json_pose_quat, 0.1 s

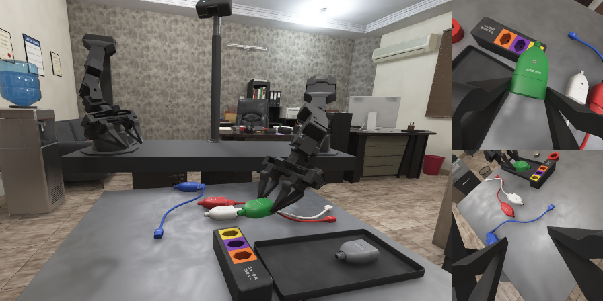R 388 -283 194, 31 63 -71, 86 -50 -7, 56. L 580 62 90, 21 -56 -80, -93 -36 1, 43. Camera 994 -90 296, -97 13 -20, 12 99 3
{"right": {"position": [0.388, -0.283, 0.194], "rotation": [0.217, -0.809, -0.448, -0.312], "gripper": 0.056}, "left": {"position": [0.580, 0.062, 0.090], "rotation": [0.182, 0.782, -0.537, 0.256], "gripper": 0.043}}

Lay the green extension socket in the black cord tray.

{"right": {"position": [0.388, -0.282, 0.194], "rotation": [0.217, -0.809, -0.449, -0.312]}, "left": {"position": [0.616, 0.094, 0.095], "rotation": [0.173, 0.802, -0.505, 0.269], "gripper": 0.033}}
